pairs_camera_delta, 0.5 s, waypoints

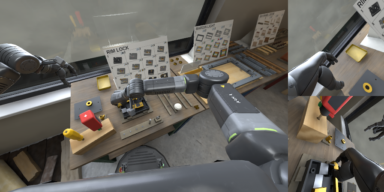R -146 54 598, -5 38 92, -100 -1 -5, 7, tips 14 33 123, 15 65 125, 7 45 63, -10 43 56, -22 42 51. L -398 -91 530, -1 58 82, 10 81 -57, 66, tips 15 -6 124, 24 -87 126, 6 -87 125, -10 -40 66, -22 -39 59. Base. Head -6 51. Camera 557, 1 -58 -82

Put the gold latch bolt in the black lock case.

R: position x=+0 y=+0 z=+0 rotation rx=+0.0 ry=+1.6 rz=+3.7 grip=-7 thumb thumb_x=+4 thumb_y=+17 thumb_z=-5 index index_x=+4 index_y=-20 index_z=-7 middle middle_x=+0 middle_y=+0 middle_z=+1 ring ring_x=+0 ring_y=+0 ring_z=+0 little little_x=+0 little_y=+0 little_z=+0 | L: position x=+0 y=+0 z=+0 grip=+1 thumb thumb_x=+0 thumb_y=+0 thumb_z=+0 index index_x=+0 index_y=+0 index_z=+0 middle middle_x=+0 middle_y=+1 middle_z=+0 ring ring_x=+0 ring_y=+0 ring_z=-1 little little_x=+0 little_y=+0 little_z=+0 | base forward=+0 left=+0 turn_left=+0.0
